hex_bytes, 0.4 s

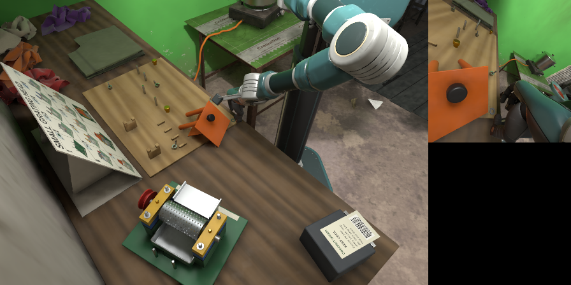R 55 720 722, -1 100 1, -28 -1 96, 14, tips 17 26 106, 17 67 108, 7 44 74, -10 40 66, -21 39 60. Base. Camera 1556, -1 77 64, 100 2 0

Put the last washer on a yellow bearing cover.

806803818800800800DBA80180E8008007F3801800800800800800800800800800800800800
